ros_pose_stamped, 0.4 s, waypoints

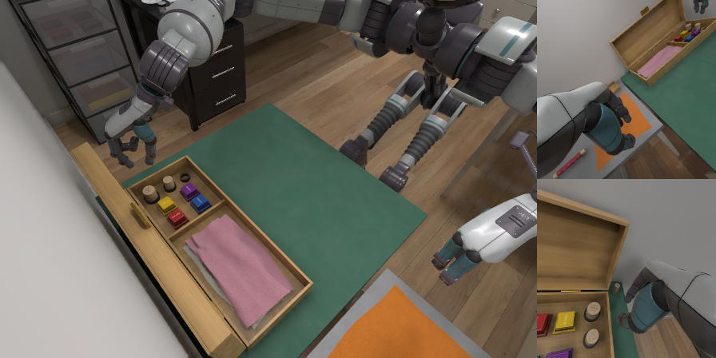R 1012 -269 85, 8 14 -99, 87 -50 0, 13, tips 21 34 154, 23 81 155, 9 54 92. L 715 400 153, -1 0 -100, -98 21 1, 26, tips 21 -35 153, 30 -81 155, 6 -82 155. Base. Camera 1132 334 675, -43 -45 -78, -74 68 2
right_pose: {position: {x: 1.0116, y: -0.2688, z: 0.0852}, orientation: {x: -0.863, y: -0.498, z: -0.072, w: 0.042}}
right_gripper: {position: 0.0132}
right_thumb: {thumb_x: 0.0214, thumb_y: 0.0341, thumb_z: 0.1535}
right_index: {index_x: 0.0231, index_y: 0.0812, index_z: 0.1546}
right_middle: {middle_x: 0.0089, middle_y: 0.0541, middle_z: 0.0924}
left_pose: {position: {x: 0.7150, y: 0.3997, z: 0.1530}, orientation: {x: 0.629, y: -0.778, z: -0.002, w: 0.002}}
left_gripper: {position: 0.0264}
left_thumb: {thumb_x: 0.0212, thumb_y: -0.0346, thumb_z: 0.1531}
left_index: {index_x: 0.0297, index_y: -0.0811, index_z: 0.1549}
left_middle: {middle_x: 0.0058, middle_y: -0.0818, middle_z: 0.1547}
base: {forward: 0.0000, left: 0.0000, turn_left: 0.000}

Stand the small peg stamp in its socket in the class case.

right_pose: {position: {x: 1.0838, y: -0.2944, z: 0.0722}, orientation: {x: -0.889, y: -0.422, z: -0.160, w: 0.077}}
right_thumb: {thumb_x: 0.0213, thumb_y: 0.0342, thumb_z: 0.1535}
right_index: {index_x: 0.0230, index_y: 0.0812, index_z: 0.1545}
right_middle: {middle_x: 0.0080, middle_y: 0.0542, middle_z: 0.0918}
left_pose: {position: {x: 0.7151, y: 0.4005, z: 0.1536}, orientation: {x: 0.629, y: -0.778, z: -0.002, w: 0.002}}
left_thumb: {thumb_x: 0.0213, thumb_y: -0.0348, thumb_z: 0.1533}
left_index: {index_x: 0.0299, index_y: -0.0817, index_z: 0.1549}
base: {forward: 0.0001, left: 0.0002, turn_left: 0.000}
